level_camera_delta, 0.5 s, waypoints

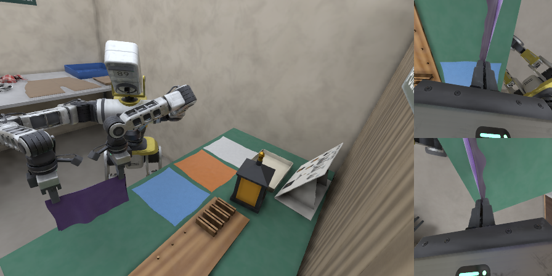R -422 559 475, 0 100 0, 65 0 -76, 2. L -263 559 611, 0 100 0, -65 0 76, 3. Base. Camera 1596, 6 50 86, 99 -13 0

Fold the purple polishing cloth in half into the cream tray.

R498500500501500500498 L500500500501501500502 B469504337
